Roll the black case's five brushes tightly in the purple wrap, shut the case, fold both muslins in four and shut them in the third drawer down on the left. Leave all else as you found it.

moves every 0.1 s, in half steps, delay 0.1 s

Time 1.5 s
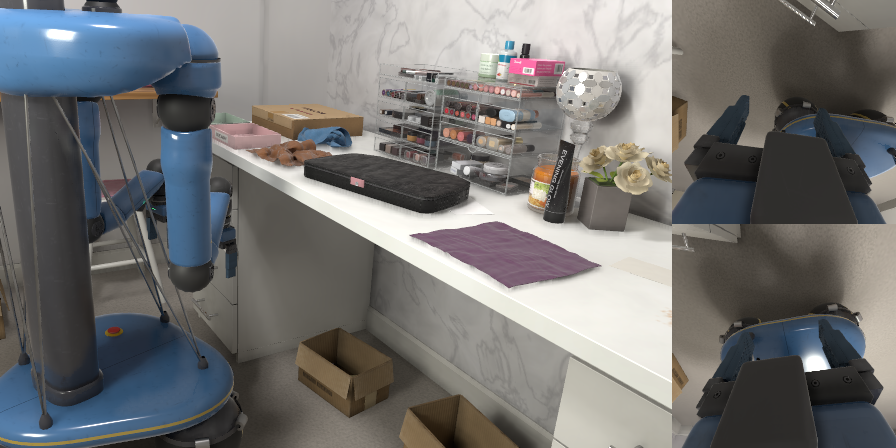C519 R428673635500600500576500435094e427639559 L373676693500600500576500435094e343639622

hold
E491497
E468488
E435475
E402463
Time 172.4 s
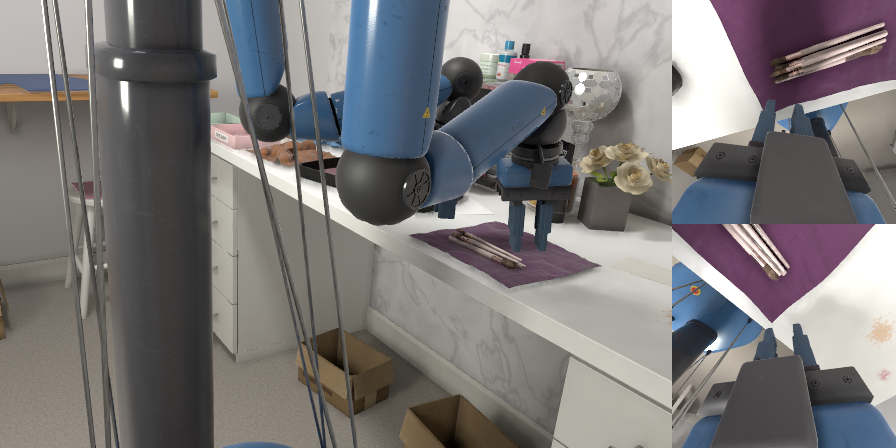C519 R576578458510599507599490498026e515539400 L553581503501600501500501400026e475539497

R490508513497480501500 L497504498500536500500
R492508514499480502500 L497504498500536500500
R492508514496480502500 L495506497500536500500
R492508514496480502500 L495506497503536499500
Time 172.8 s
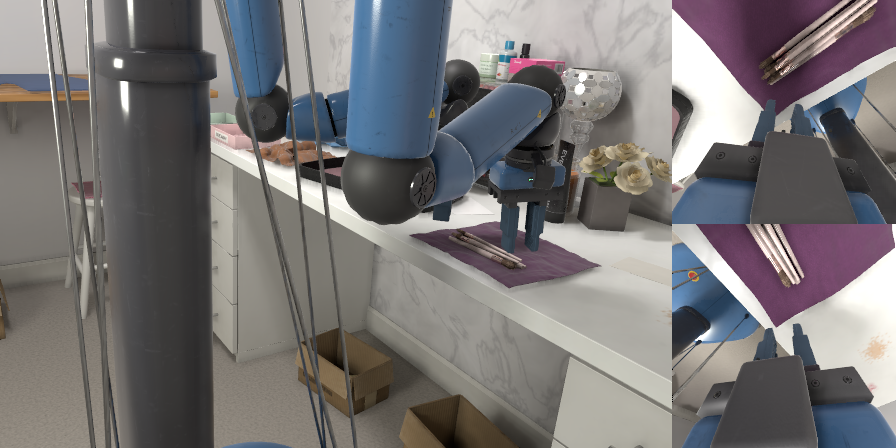C519 R574580461508599507599491514026e516539401 L552582503501600501472502404026e473539497

R492506514497480501500 L494504499503536499500
R490506513497480501500 L495504497500536500500
R490508513496480502500 L495504497500536500500
R492508514496480502500 L497504498500538500500
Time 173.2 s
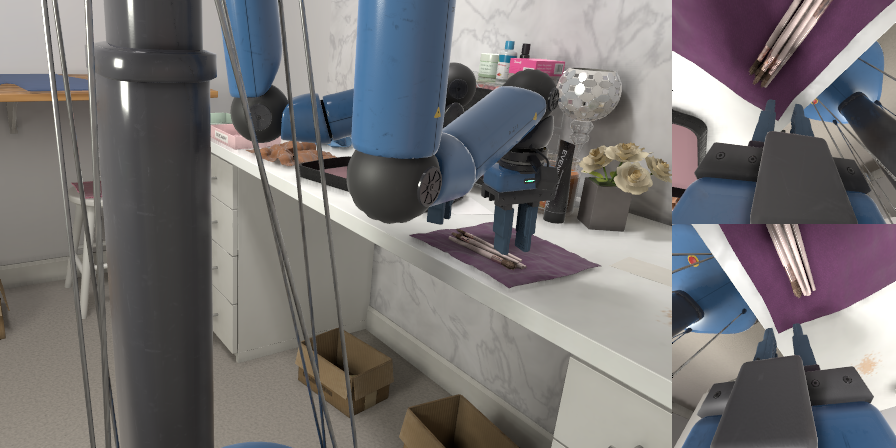C519 R572582464506600505595493529026e518539403 L551583502502600502446503416026e471539497

R492508514497480501500 L497504498500538500500
R491506515497480501500 L495506497501536498500
R492506514497480501500 L495506497501536498500
R489512514496482502500 L496508495502534501500
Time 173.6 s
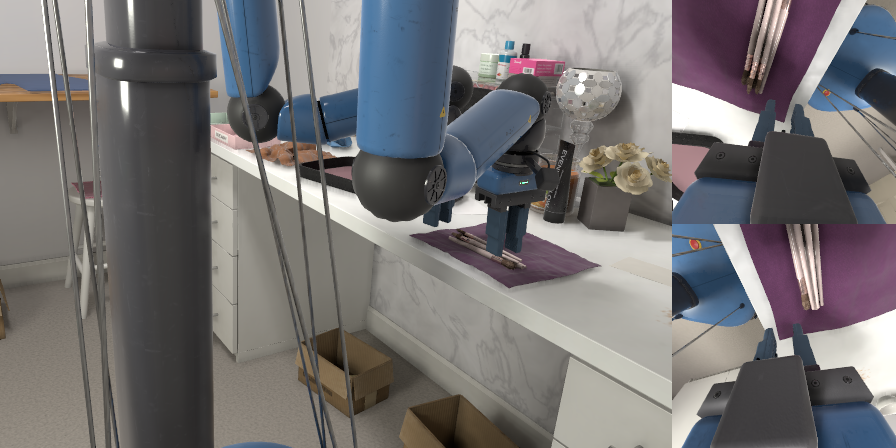C519 R570583468504600503590495544026e519539404 L550584502503600502424503435026e470539497

R485534521499488502500 L505530484500520500500
R485550526 L515550474500506500500
R490536517 L511536481
L504512493
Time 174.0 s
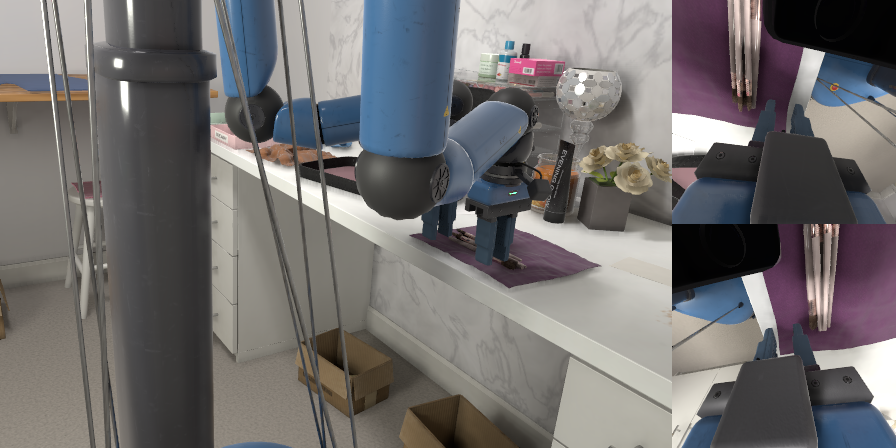C519 R567590472503600502585497552026e520539406 L551591498503600502415503448026e470539497

R499500502
hold
hold
hold
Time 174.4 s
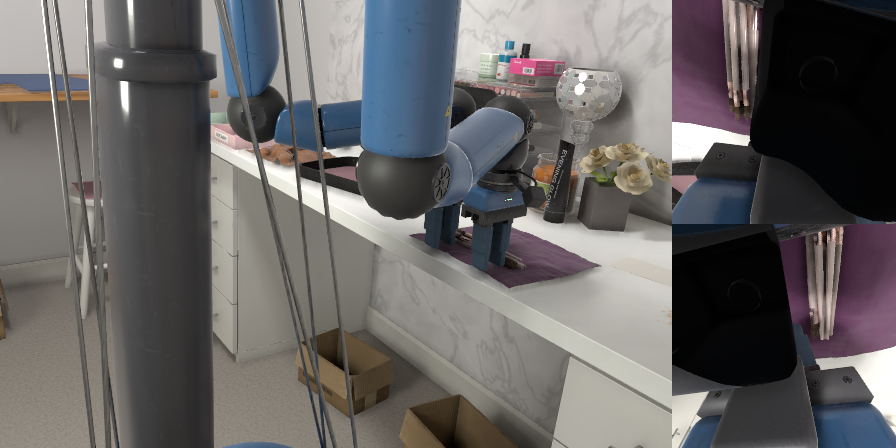C519 R567592473503600502585496552026e520539406 L552592497503600502415503448026e470539497

R501502498 L502502501
R500506500
R500506500 L499504502
R500504500 L499504502
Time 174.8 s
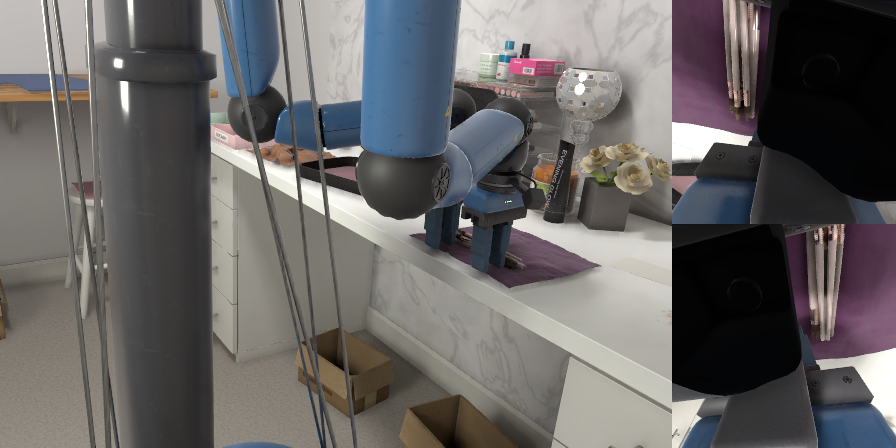C519 R567593473503600502585496552026e520539406 L552593498503600502415503448026e470539497

R500504500 L500504500
R500506500 L502504501
hold
hold
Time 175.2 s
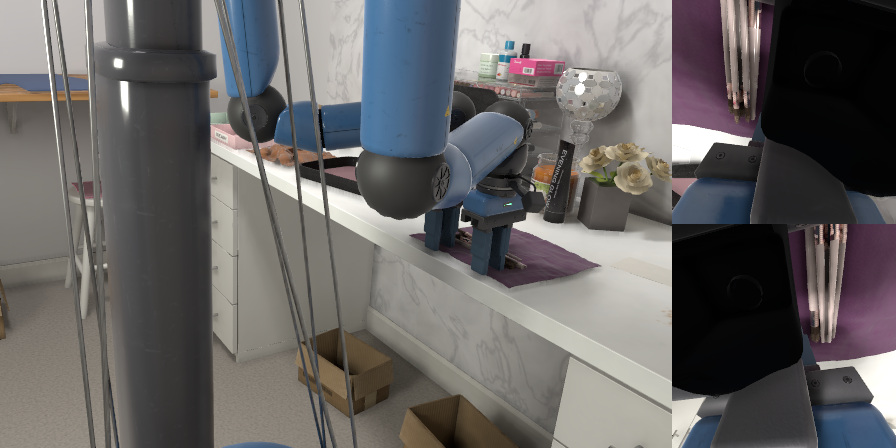C519 R567594473503600502585496552026e520539406 L552594498503600502415503448026e470539497

hold
R500500500
R500502500 L500502500
L500504500
R500502500 L500504500
L500504500
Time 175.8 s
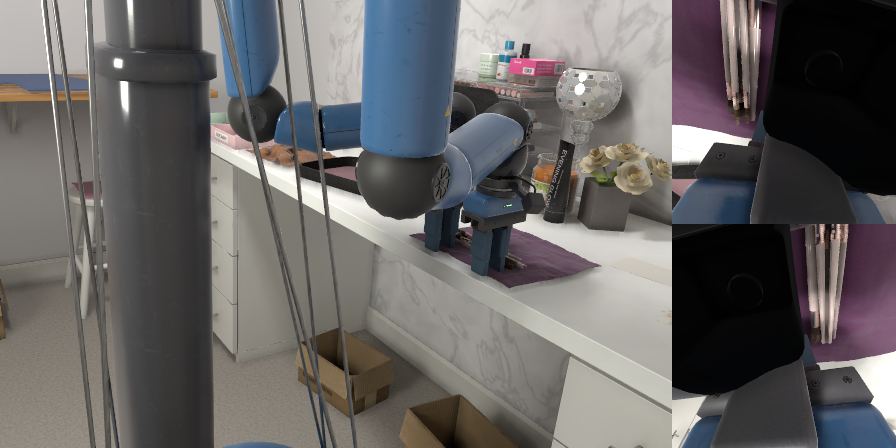C519 R567594473503600502585496552026e520539406 L552594498503600502415503448026e470539497

R500502500
hold
R502502501
R502504501500500500497 L500506500500500500497
hold
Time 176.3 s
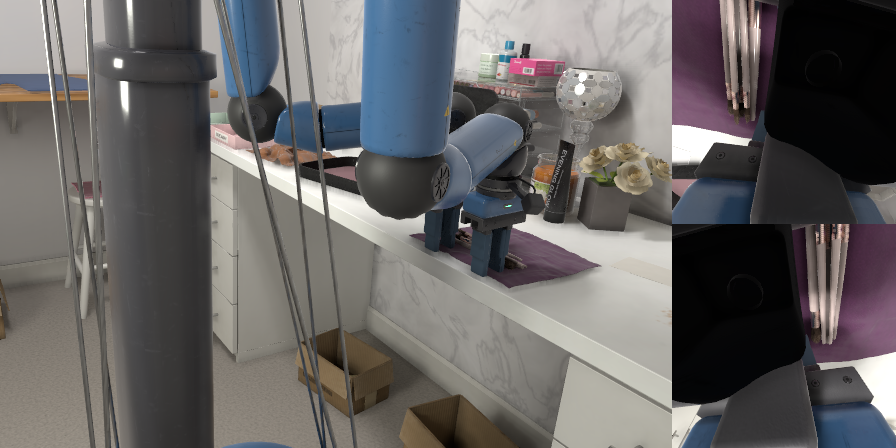C519 R567595473503600502585497552026e520539406 L552594498503600502415503448026e471539497

R500504500500500500495 L500504500
hold
R502502501
L500506500
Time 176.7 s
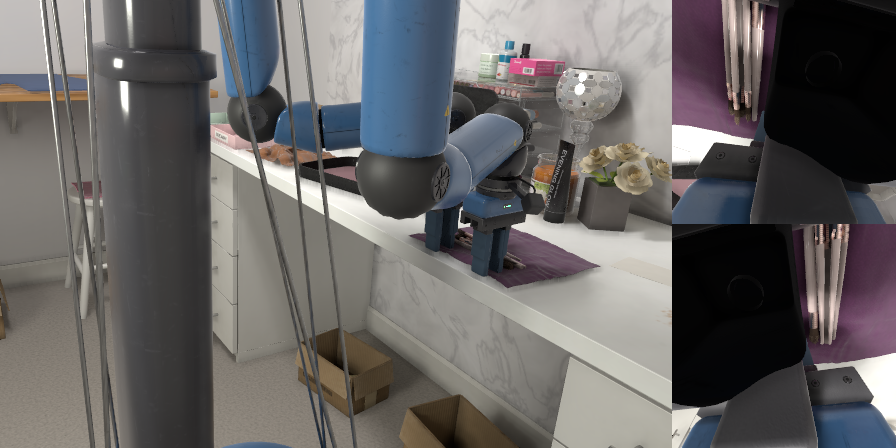C519 R567595473503600502585497552021e520539406 L552594498503600502415503448023e471539497

R502504501500500500497 L500506500500500500496
L500504500
hold
hold
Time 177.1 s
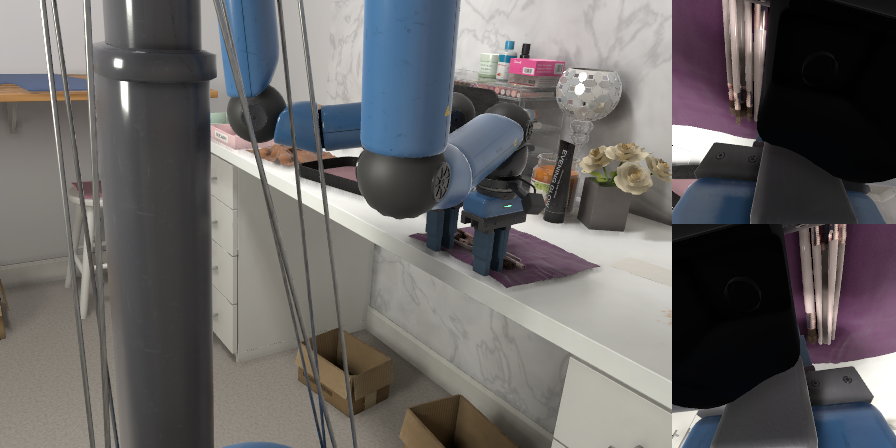C519 R567595473503600502585497552018e520539406 L552594498503600502415504448019e470539497

R500504500500500500497 L498506499500502500497
hold
hold
hold
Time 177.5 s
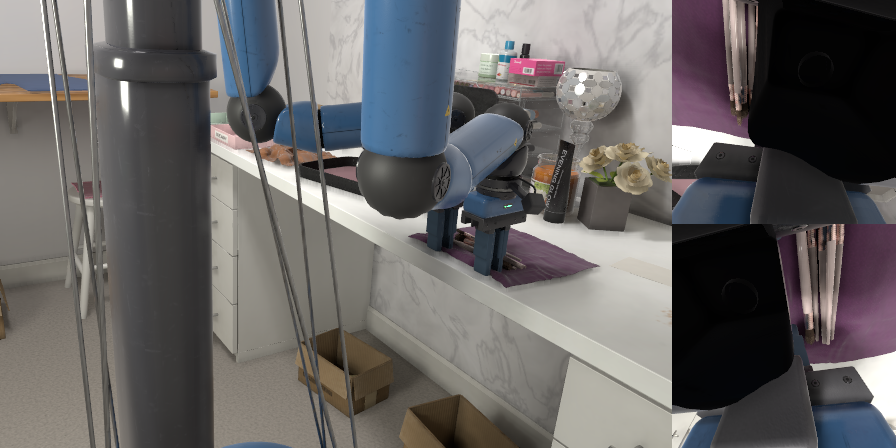C519 R567595473503600502585496552015e520539406 L552594498504600502415504448016e470539497

R499504497499500502497 L498506499499500502497
R499504497499500502496
hold
hold
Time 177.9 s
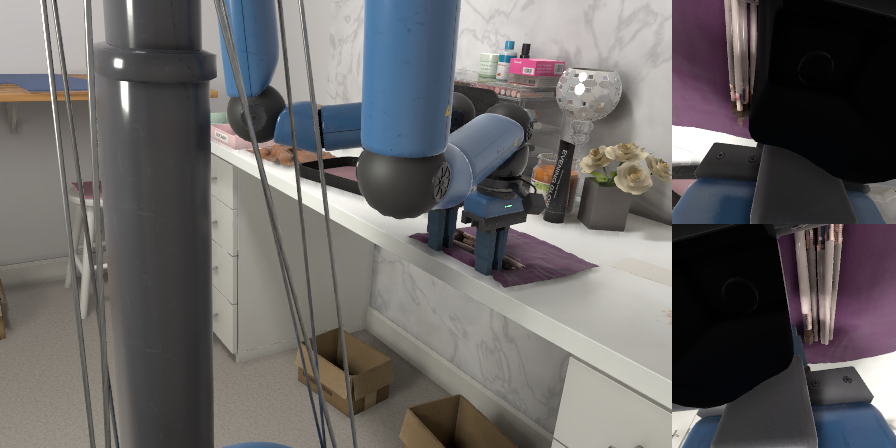C519 R567595473503600502585497552011e521539406 L552594498503600502415504448013e470539497

R498504499500500500497 L497504501500500500497
R498504499500500500509
L498506499
hold
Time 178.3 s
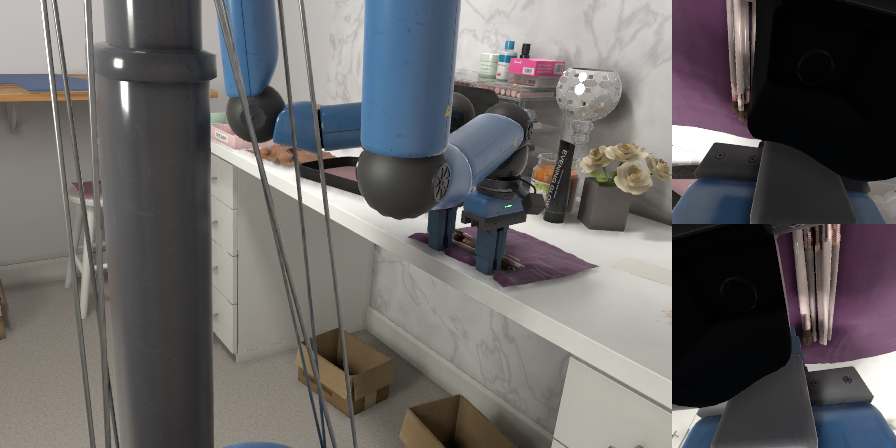C519 R567595473503600502585496552007e520539406 L552594498504600502415504448010e470539497

L498506499499500502497
L500506500499500502507
R500506500499500502497 L499506502
hold
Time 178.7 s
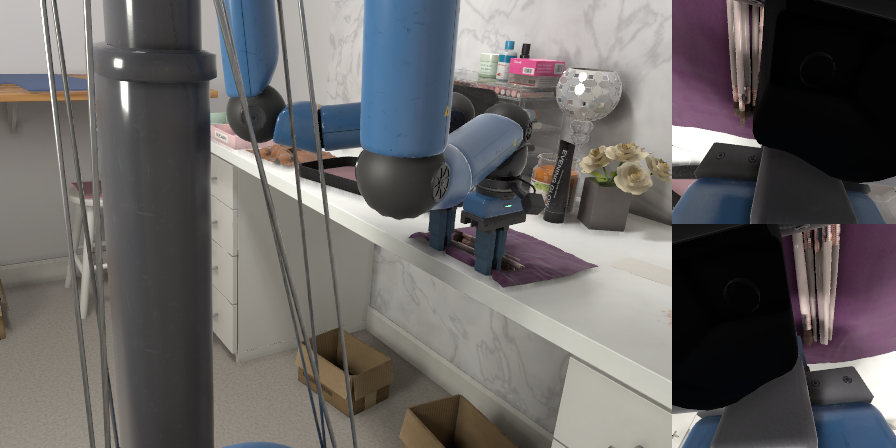C519 R567595473503600502585496552011e520539406 L552594498504600502415504448006e470539497

R500504500
hold
hold
R501506498500500500500
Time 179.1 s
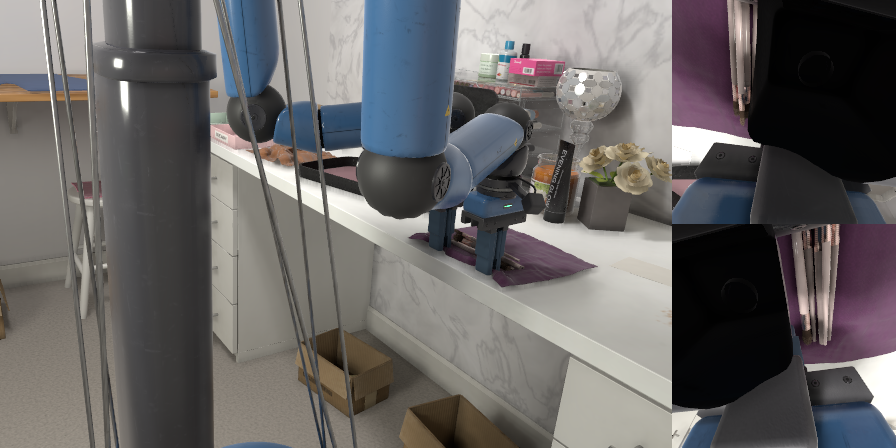C519 R567595473503600502585497552007e521539407 L552594498503600502415504448007e470539497

L500504500500500500495
R500504500
hold
L499506502
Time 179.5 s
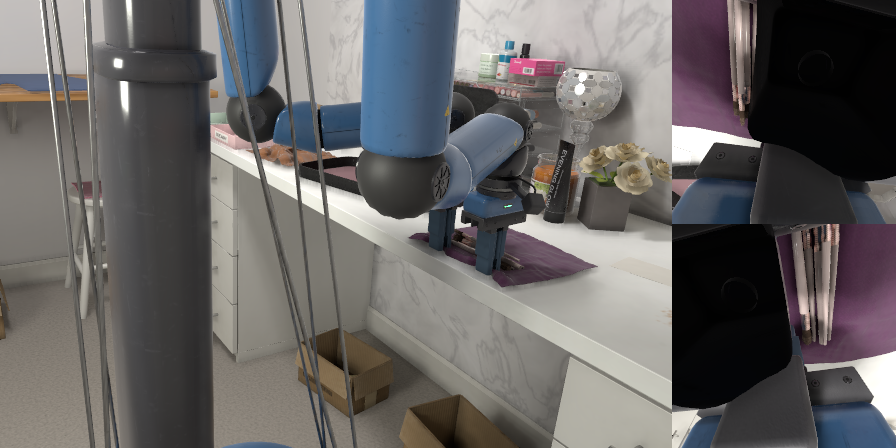C519 R567595473503600502585497552007e520539406 L552594498504600502415504448007e470539497

hold
hold
R500506500
hold
hold
R501504498
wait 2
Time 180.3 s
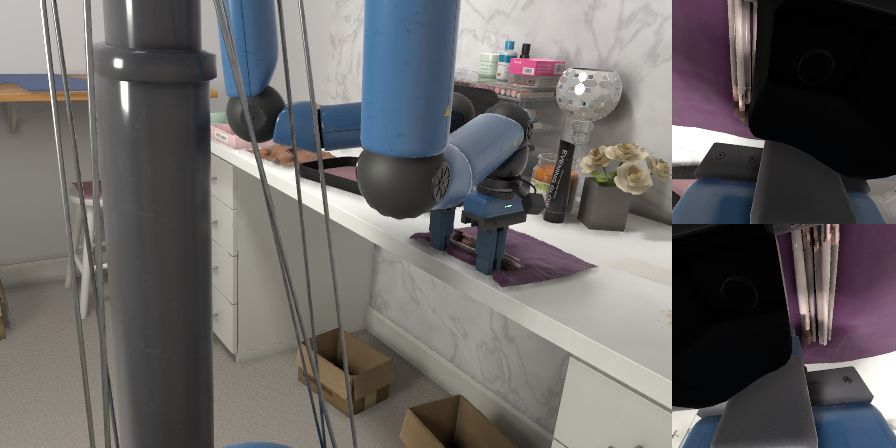C519 R567595473503600502585497552007e520539406 L552594498504600502415504448002e470539497

R498506499 L500504500
hold
L499506502
R500504500
hold
R500506500
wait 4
R500504500
hold
hold
R500506500 L499504502
hold
L500506500
R500504500
hold
R500506500
hold
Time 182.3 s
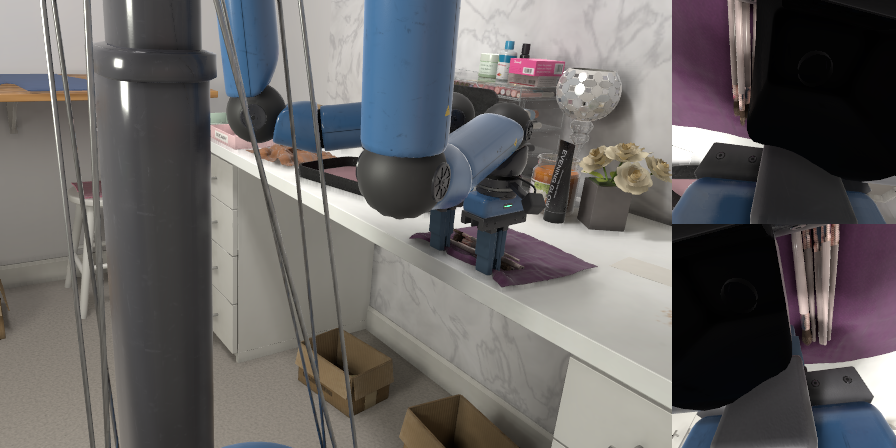C519 R567595473503600502585496552007e520539406 L552594498504600502415504448002e470539497

L499504502
hold
R498504499 L500506500
hold
R500506500
hold
hold
hold
hold
hold
R500504500
hold
R500506500
hold
hold
hold
hold
hold
R500504500
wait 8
R500498500 L499498502
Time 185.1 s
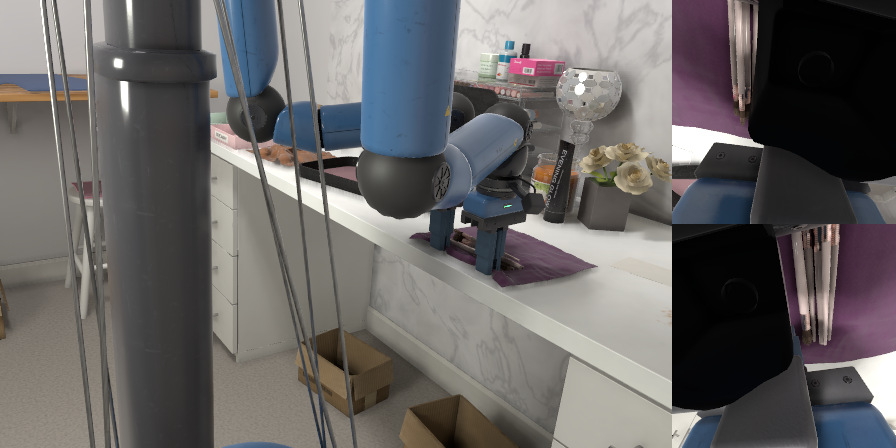C519 R567595473503600502585497552007e520539406 L552594498504600502415504448002e470539497

R502492501 L501492503
R502486501 L502486501
R503484499 L502484501
R503482499 L502484501501498503500
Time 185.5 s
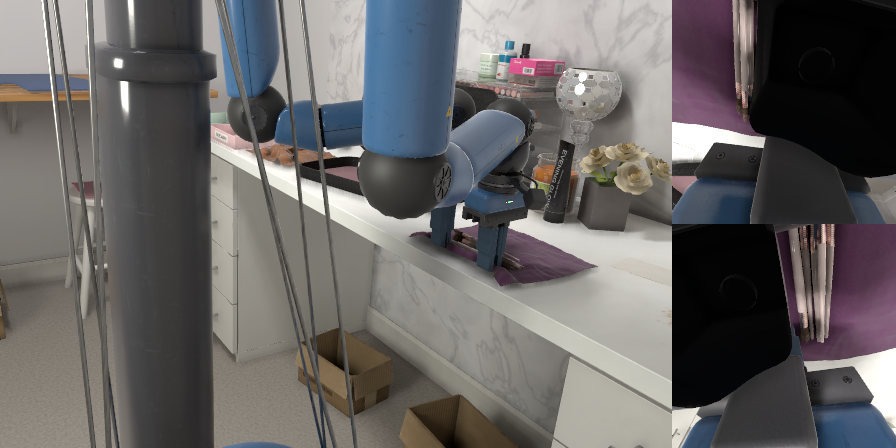C519 R568593473503600502585497552006e521539407 L552592498503600502415504448002e470539497

R502484501 L502484501
R503486502 L505486503499500502500
R507488504499500502500 L509488505
R510488506498500503500 L509488505499500502500
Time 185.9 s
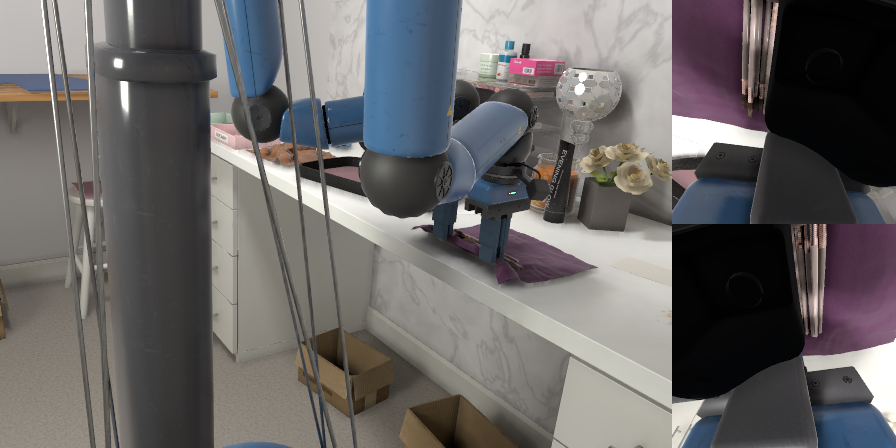C519 R568589474502600502585497552006e521539407 L553589499502600501415503448002e472539497

R510488506 L509488505498500503500
R509488505498500503500 L509488505498500503500
R509488505 L510488506
R511490509 L512492507499500502500
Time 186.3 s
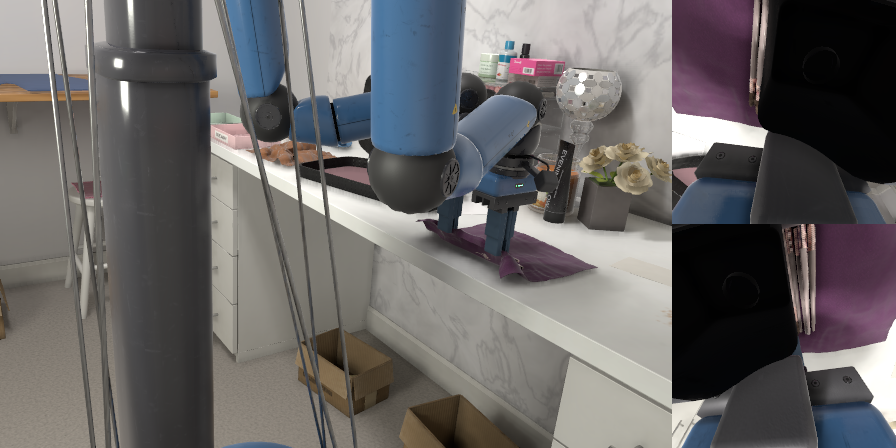C519 R570586475500600500585500552006e524539410 L555586500500600500415500448002e475539497

R513494510 L512496507
R514496508 L514496508
R514496508 L515494509
R514496508 L515494509
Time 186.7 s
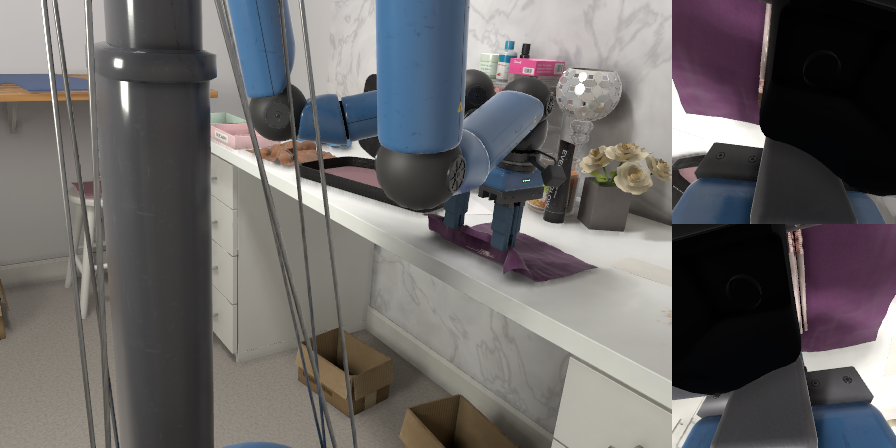C519 R573585477500600500585500552006e526539413 L558585502500600500415499448002e479538497

R514496508 L514496508
R509496505
hold
hold
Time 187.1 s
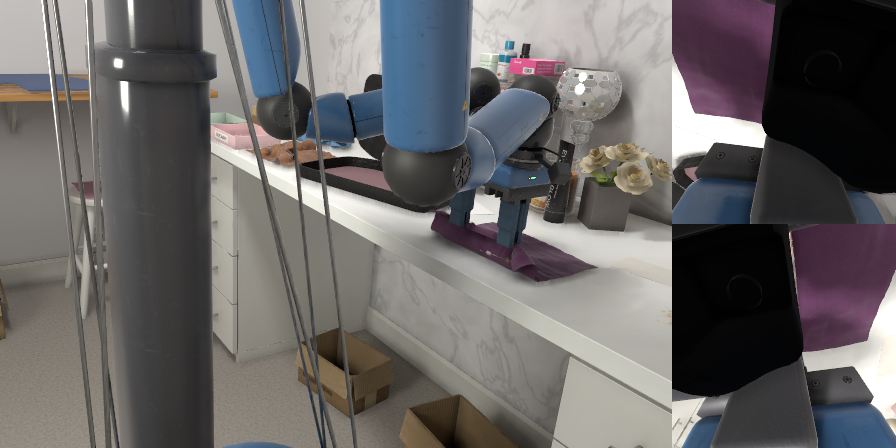C519 R576584478500600500585500552006e528538416 L561584503499600500415499448002e482538498

hold
hold
hold
hold
R505500503 L505500503
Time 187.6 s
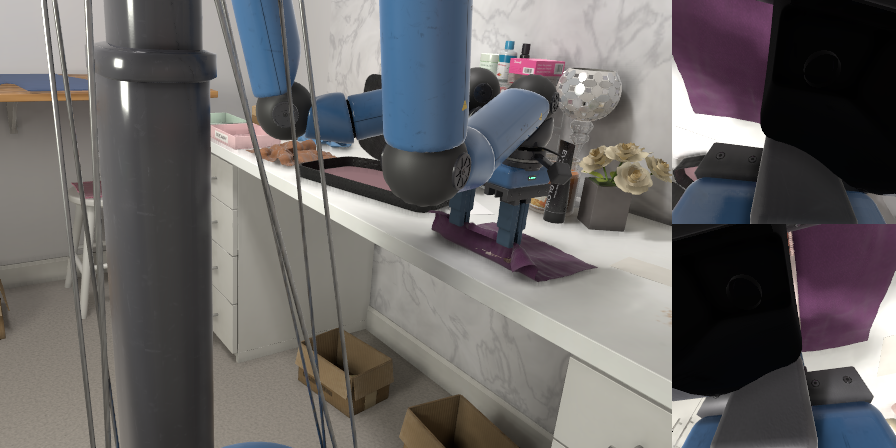C519 R576584478500600500585500552006e528538416 L560584503500600500415500448002e482538498

R509500505 L509500505
R510500506 L510500506
R510500506 L510500506
R510500506 L510500506501500498500
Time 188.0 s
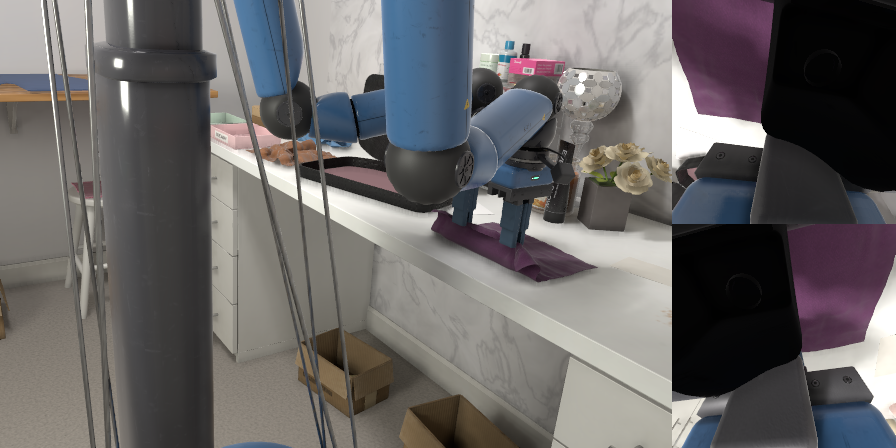C519 R577585479500600500585500552006e529538417 L562585504499600500415499448002e483537498

R509500505 L511500504
R509502505498500499495 L509502505
R509504505 L509502505
R509502508 L510504506
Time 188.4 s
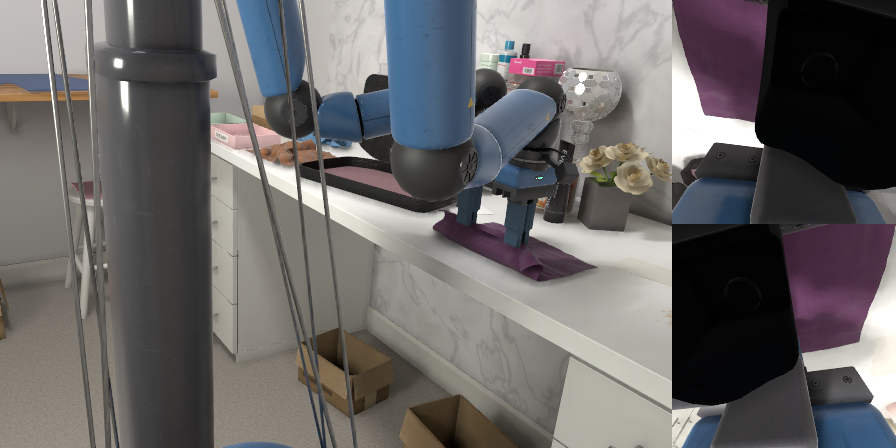C519 R580585480500600499585500552006e530538419 L564585505500600500415500448002e485537498

R510502506 L510504506
R510504506 L510502506
R509504505 L509502505
R509502505 L509504505
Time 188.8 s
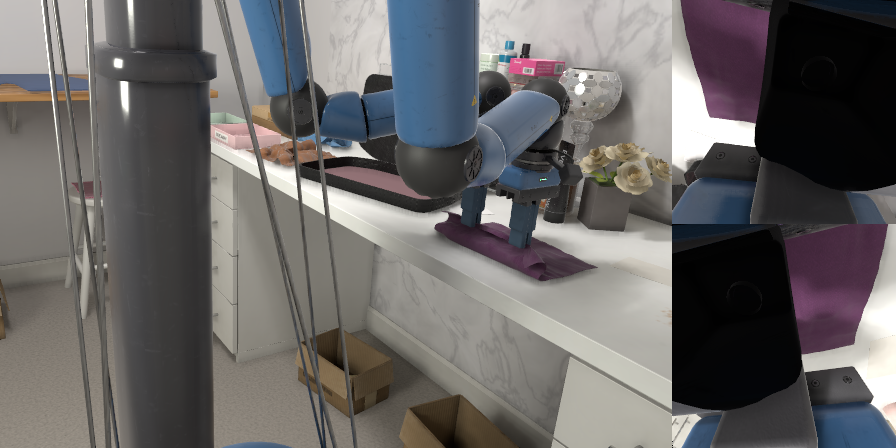C519 R582586482500600499585500552002e532537420 L567586507500600500415500448002e487536499

R510502506 L509504505
R510504506 L510502506
R509504505 L510502506
R509502505 L509504505
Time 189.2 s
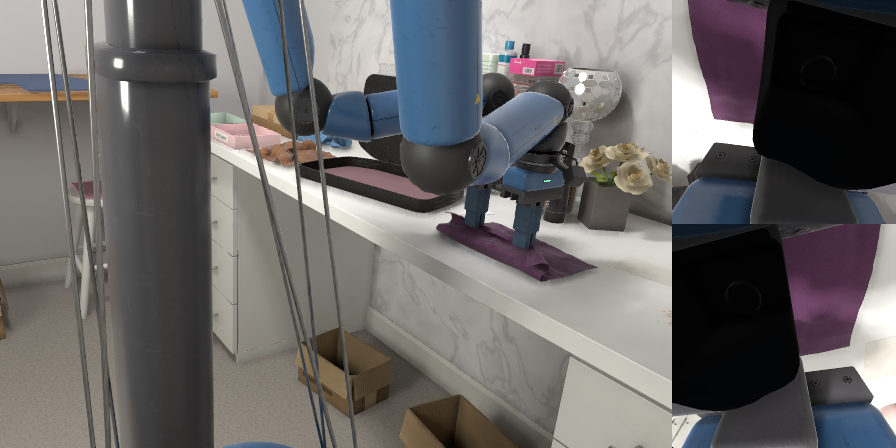C519 R584587483500600499585500552002e533536422 L569586508500600500415500448002e489536499

R509502505 L508504507
R505502503
hold
hold
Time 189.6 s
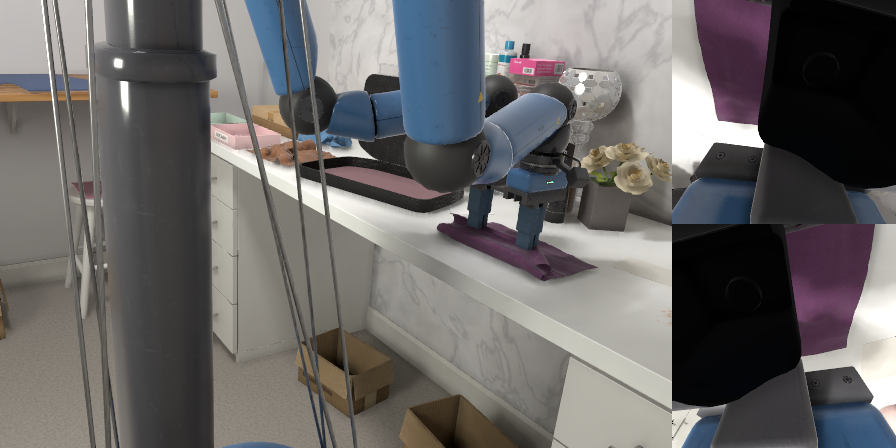C519 R585587484500600499585500552002e535536423 L570587509500600500415500448002e491535500

R502500501497500505500 L503502499497502505500
R505502503494500510500 L506502501494502510500
R506504506493500512500 L507502504493500512500
R507502504493500512500 L505504503493500512500
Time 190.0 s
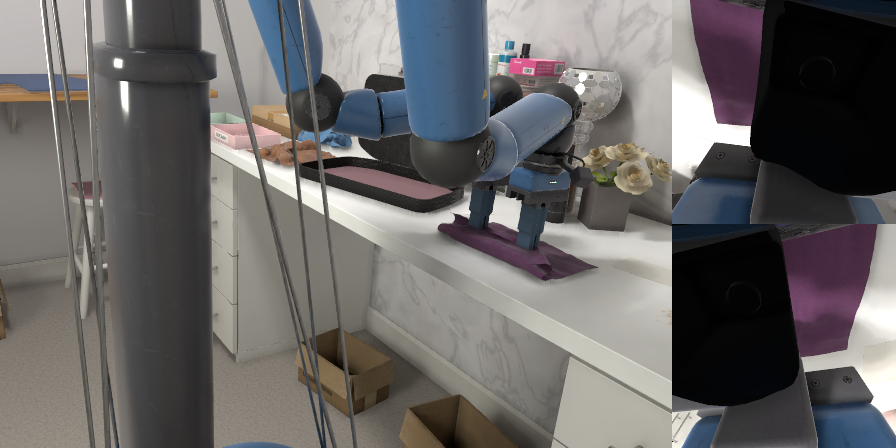C519 R586588485495600497585506552002e537535425 L571588509495600497415495448002e494534500

R505502503493500512500 L505502503493500512500
R505500503496500511500 L505500503493500512500
R505500503496500511500 L503502502493500512500
R505502503493500512500 L503502502493500512500
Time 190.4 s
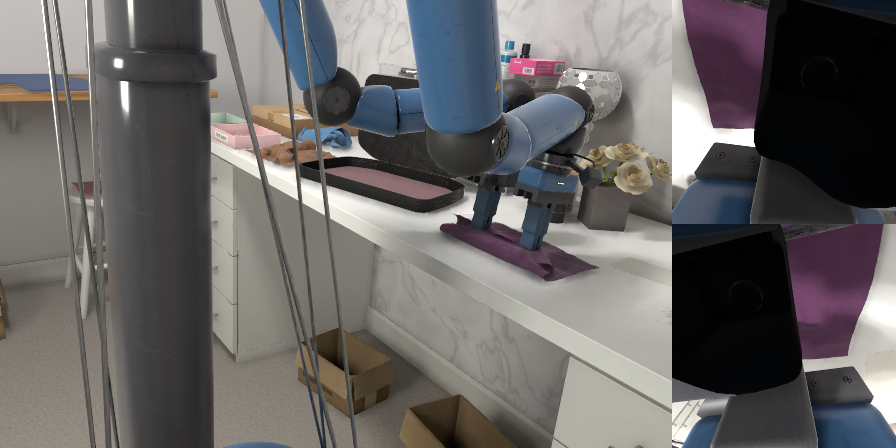C519 R587588485486599492584516551002e542533430 L572588510486599492416484449002e501531502

R505502503493498512500 L505502503493500512500
R505502503493500512500 L505502503493500512500
R503504502492500514500 L503502502493500512500
R503504502492500514500 L503502502493500512500
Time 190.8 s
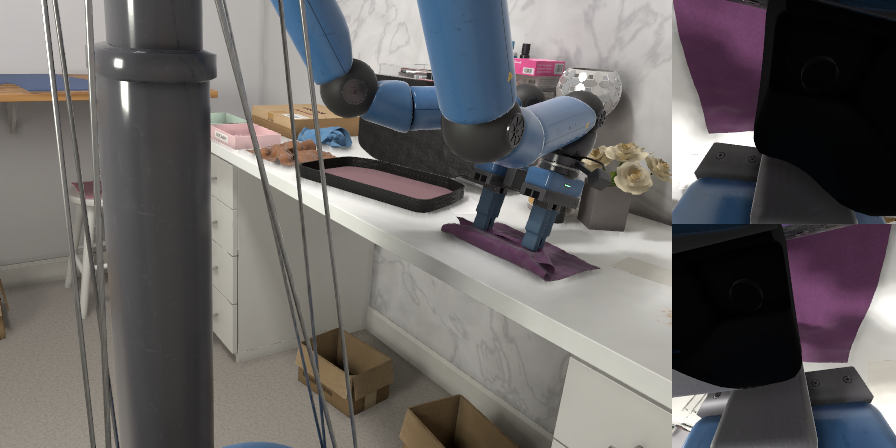C519 R588589486477596486582527550002e547529435 L573589511477596486418473450002e507528504

R503502502493500512500 L503504502492500514500
R503502502494500510500 L503502502493500512500
R502502501496500507500 L503500502494500506500
hold
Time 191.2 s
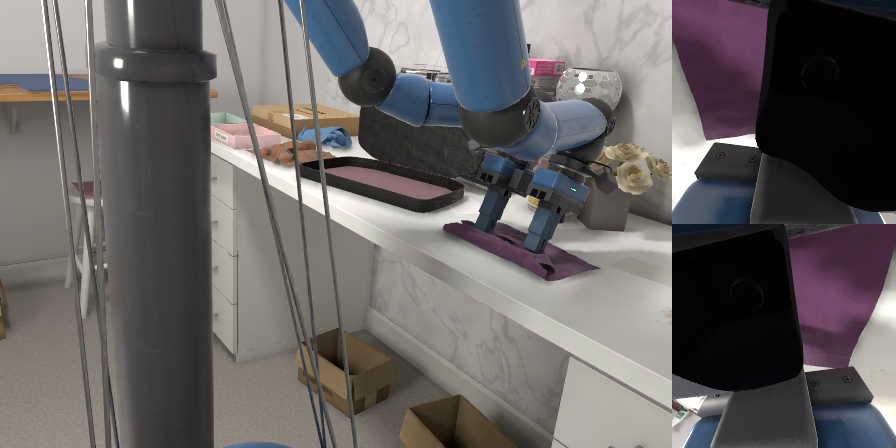C519 R589590487468593481579537549002e553525440 L574590511468593481421463452002e515523507

L498500499500500500500
hold
hold
hold
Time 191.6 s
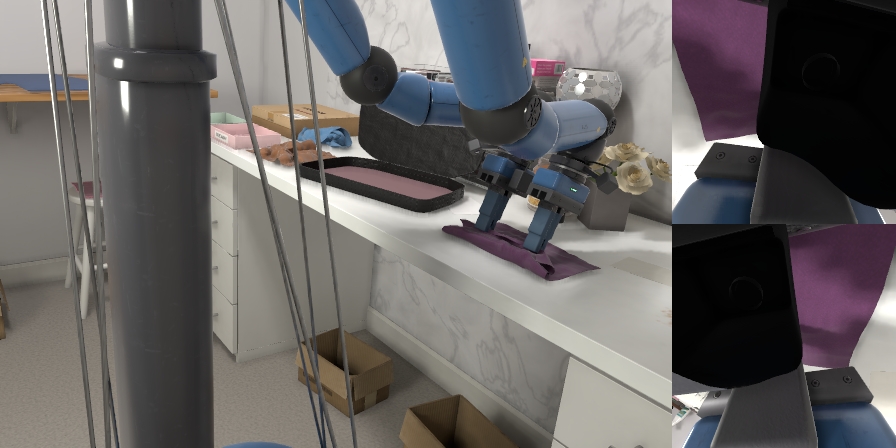C519 R589590486468593481579537549002e553524440 L574590511468593480421462452002e515523507

hold
hold
R500498500498500499510 L500498500500500500510
R500500500498500499508 L502498501500500500508
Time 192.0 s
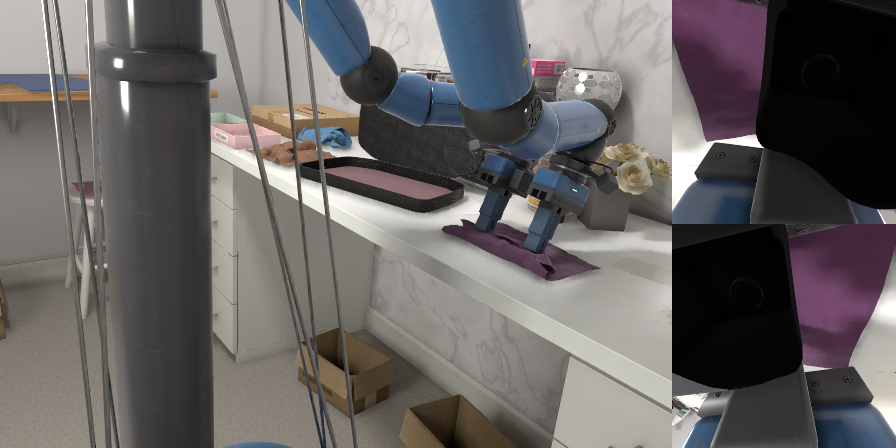C519 R589590487468593481579537548002e553524440 L574590511468593480421462452002e515523507

L502500501
R502500501500500500516 L502502501500498500513
R503500502 L502500501
R503500502 L503500502
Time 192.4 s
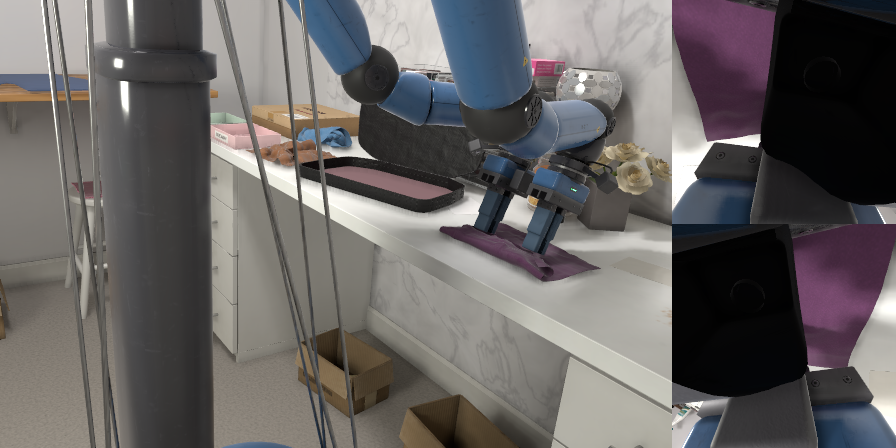C519 R590590487468593480579537548010e554524441 L574590511468593480421462452010e516522507

R502500501 L503500502
R503500502500500500504 L503500502500500500512
R503500502 L503500502
R503500502 L502500504
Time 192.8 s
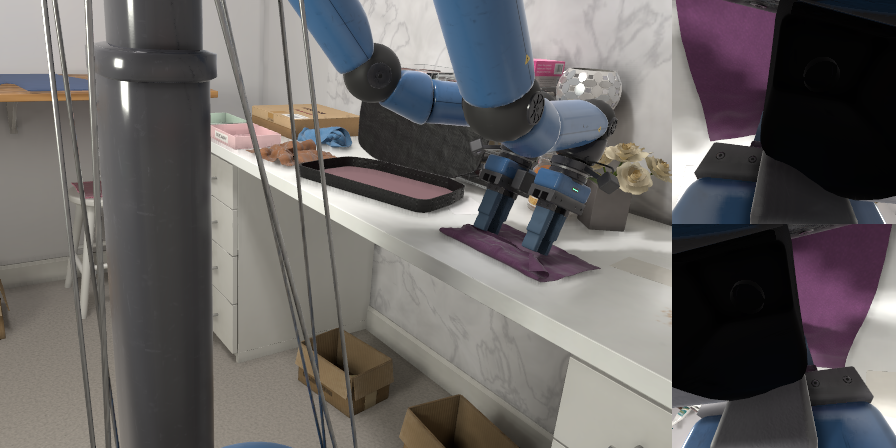C519 R590590487468593480579537548021e554523442 L575590512468593480421462452022e517522507

R503500502 L502500504
L503500502
R502498501
hold
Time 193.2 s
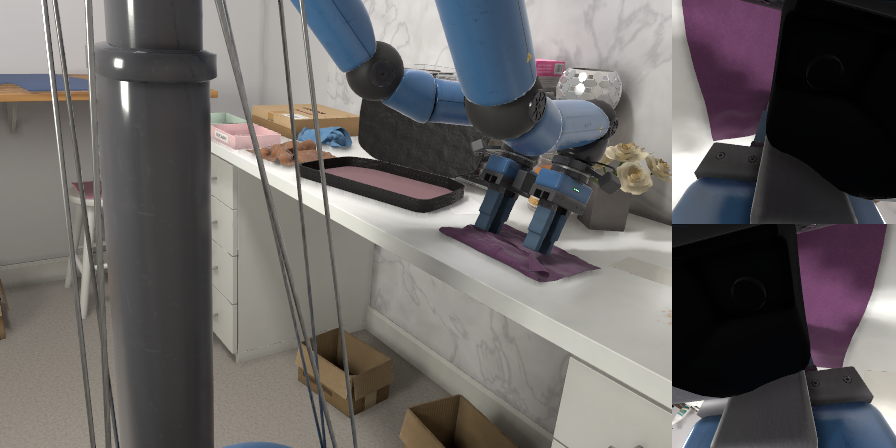C519 R591590488468593480579537548021e555523442 L576590512468593480421462452022e518521508

hold
R500500500
R500500500500500500478 L500498500501500498478
R498492499503500495500 L498492499504500493500
R495486497506500490500 L495484497509502489500
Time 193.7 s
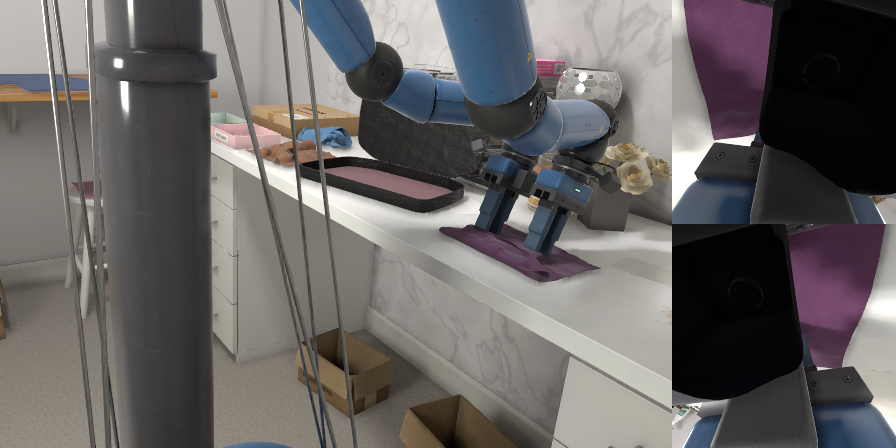C519 R591590488469593481579537548021e555522442 L576590513469593481421464451022e518521508

R493482496508500486500 L493482496510502487500
R491482495508500486500 L491482495508500486500
R490490494507500488500 L490488494507500488500
R486498492506500490500 L486496492506500490500
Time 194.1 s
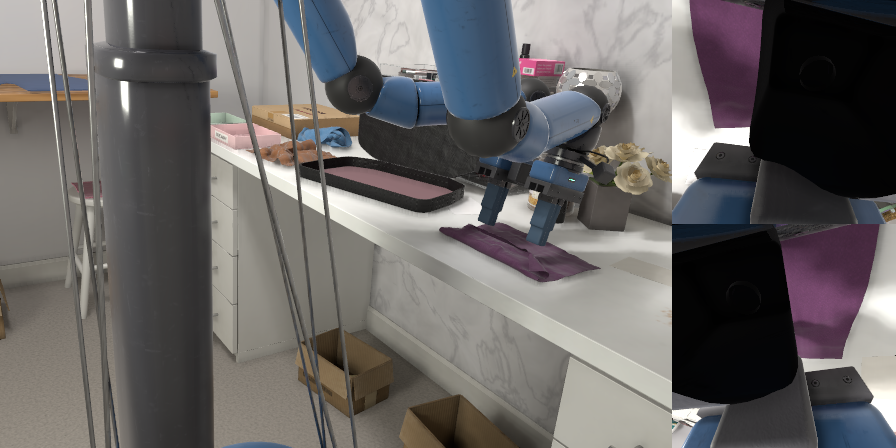C519 R590586487478597486583526550000e549528437 L575586512479597487417475450000e510527505

R485500491506500490500 L485500491506500490500
R485500491506500490500 L485500491506500490500
R485498491506500490500 L486498489506500490500
R483498490506500490500 L485498491506500490500
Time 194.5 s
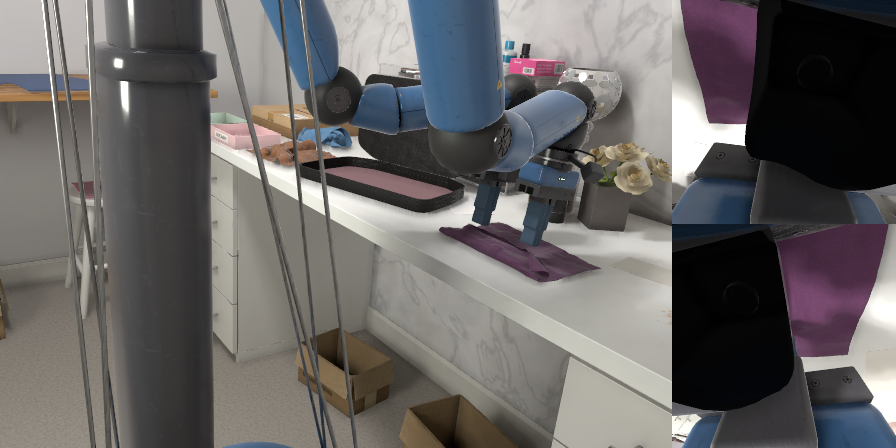C519 R586586485486599491584516551000e543532431 L571586510487599492415485449000e501531502

R483498490506500490500 L483500490506500490500
R485500491508500491500 L483500490506500490500
R486502492507500492500 L485502491505500491500
R486504492504500493500 L486504492504500493500
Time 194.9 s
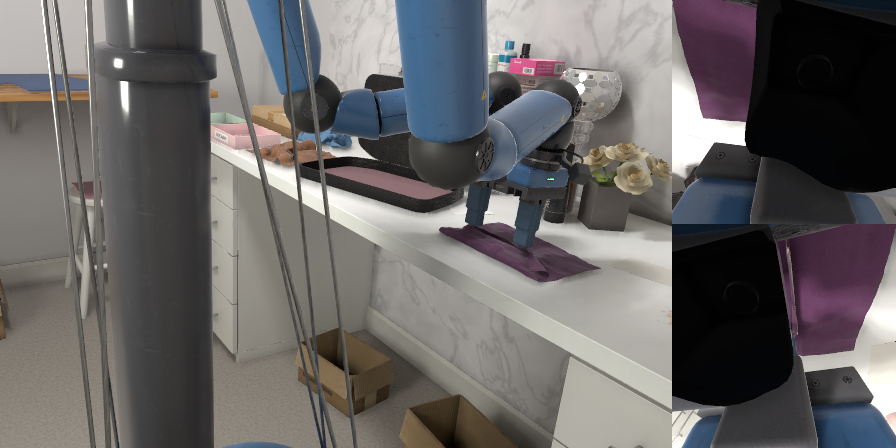C519 R583586483494600497585507552000e536535425 L568586507495600497415494448000e493535500

R485506491504500493500 L486506492504500493500
R486508492504500493500 L486508492504500493500
R492514493503500495500 L491512495503500495500
R498516496 L497516498
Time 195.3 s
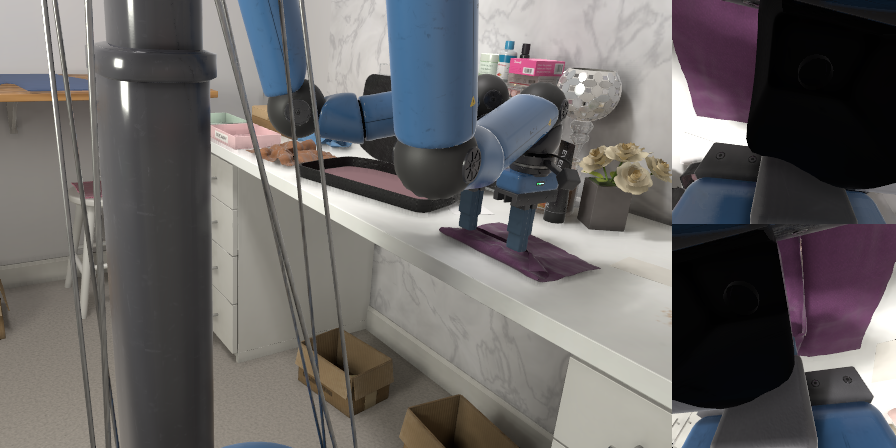C519 R580588481499600500585501552000e531537420 L565587506500600500414500448000e486537499

R500510500 L500512500
L502504501
hold
R500500500
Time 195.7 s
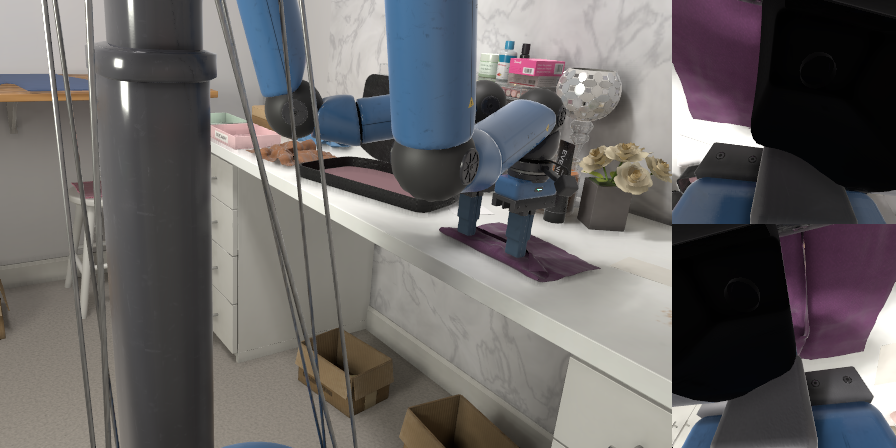C519 R580590481500600500585500552000e530537419 L565589506500600500415500448000e485537498

hold
hold
L500502500
hold
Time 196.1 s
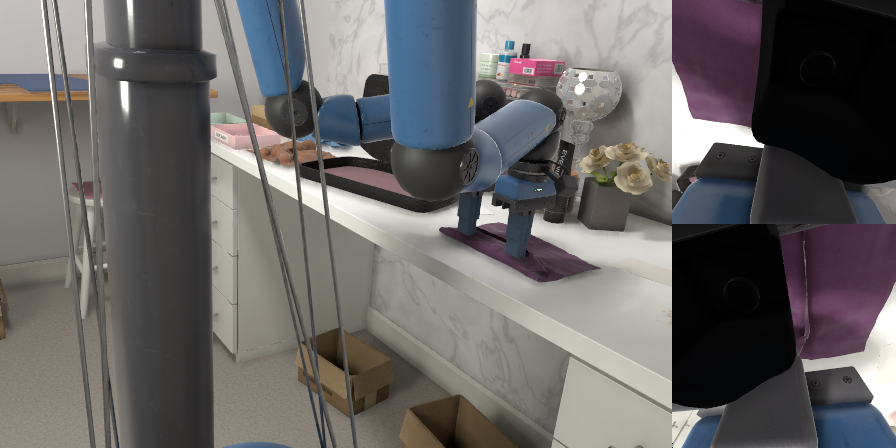C519 R580590481500600500585500552000e530537419 L565589506500600500415500448000e485537498

R500502500 L500502500
L500502500
L498502499
hold
